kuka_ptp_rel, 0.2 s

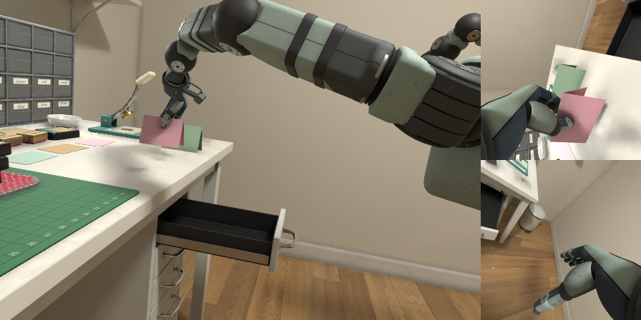R joints 165 55 45 125 68 -10 -26, 439 -270 929, 0 0 -100, 100 0 0, 81, tips 13 -10 103, 18 89 104, 3 90 105, -11 90 102. L joints 112 40 62 60 42 -16 -114, 689 323 827, 30 29 -91, -68 74 1, 12, tips 13 -26 104, 18 -52 105, 3 -49 105, -11 -45 103. Torso joints 530. Camera -183 707 954, 79 -57 -21, -56 -82 12

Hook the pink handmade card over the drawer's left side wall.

R: PTP_REL {A1 -0.06, A2 0.01, A3 -0.03, A4 -0.01, A5 -0.03, A6 0.05, A7 -0.02}
L: PTP_REL {A1 2.20, A2 5.00, A3 4.25, A4 13.57, A5 4.32, A6 7.39, A7 4.14}
L: GRIP(0.0)
